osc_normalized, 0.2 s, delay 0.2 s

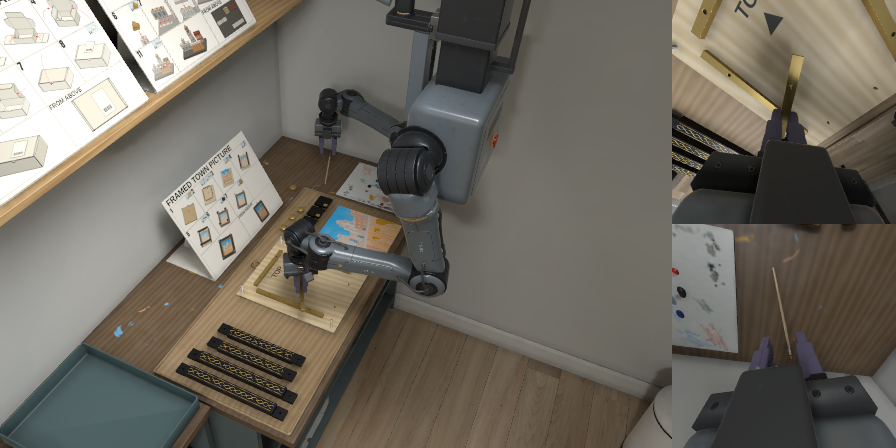R 534 -399 92, 0 1 -100, 94 34 0, 35. L 310 243 86, 0 0 -100, -85 -52 0, 11. Base. Camera -240 1229 1370, 30 -67 -68, -90 -43 2

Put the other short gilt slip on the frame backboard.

[0.000, 0.000, 0.000, 0.000, 0.000, 0.000, 0.26, -0.138, -0.126, 0.001, 0.007, 0.011, -0.223, 1.00, 0.000, 0.000, 0.000]
